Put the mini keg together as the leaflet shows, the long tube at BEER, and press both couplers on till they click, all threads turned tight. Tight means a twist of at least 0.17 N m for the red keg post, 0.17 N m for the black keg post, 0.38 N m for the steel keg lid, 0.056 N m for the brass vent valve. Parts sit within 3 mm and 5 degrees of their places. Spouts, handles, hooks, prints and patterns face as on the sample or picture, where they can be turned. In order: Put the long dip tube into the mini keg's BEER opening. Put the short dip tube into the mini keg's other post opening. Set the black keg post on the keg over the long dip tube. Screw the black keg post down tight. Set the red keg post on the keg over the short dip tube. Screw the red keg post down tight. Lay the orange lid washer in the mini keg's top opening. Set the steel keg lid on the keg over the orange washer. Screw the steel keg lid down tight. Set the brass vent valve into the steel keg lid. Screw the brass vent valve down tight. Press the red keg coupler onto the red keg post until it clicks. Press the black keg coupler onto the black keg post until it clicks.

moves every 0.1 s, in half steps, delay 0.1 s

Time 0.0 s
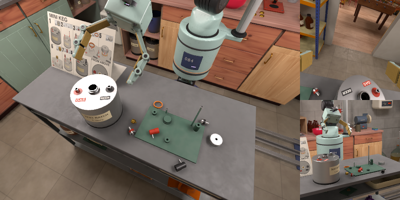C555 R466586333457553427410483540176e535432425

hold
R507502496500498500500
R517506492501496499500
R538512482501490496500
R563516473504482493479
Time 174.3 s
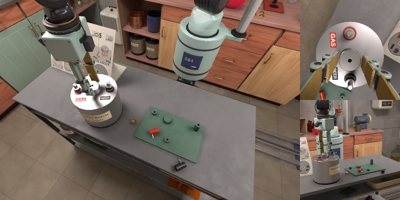C555 R445619348500600500498500600062e509452404

R500502500500426500500
R500500500500454500500
hold
R500500500
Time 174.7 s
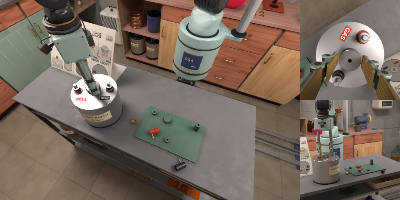C555 R445619349500600500450500587062e509452404

R500500500500502500490
hold
R500500500
hold
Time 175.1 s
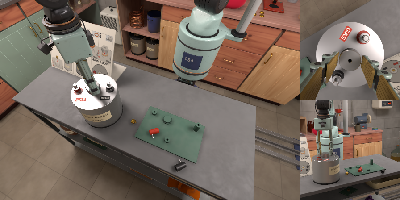C555 R445619348500600500450500587057e509452404

hold
hold
R500502500500500500495
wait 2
R500502500500534500500
R500502500500568500500
R500502500500578500500
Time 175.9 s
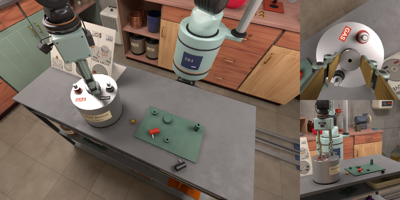C555 R445619348500600500466500594056e509452404

R500502500500578500500
R499502501500580500500
R499502501500580500500
R499502501500578500500
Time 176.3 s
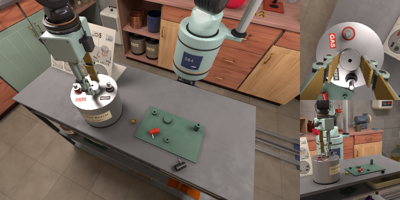C555 R445619348500600500526500597056e509452404

R500502500500578500500
R499502501500580500500
R499502501500580500500
R499502501500578500500
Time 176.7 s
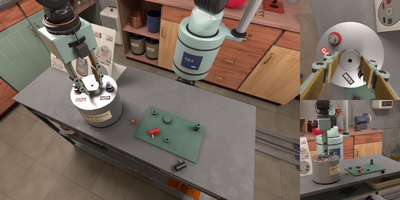C555 R445619348500600500571500571056e509452404

R500502503500578500500
R500502503500580500500
R500502503500580500500
R500502503501578499500
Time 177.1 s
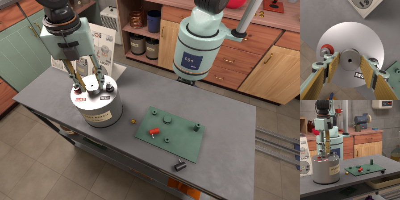C555 R445619348500600499598500517056e509452404

R500502503501578499500
R501502501501578499500
R501502501500580500500
R501502501500578500500
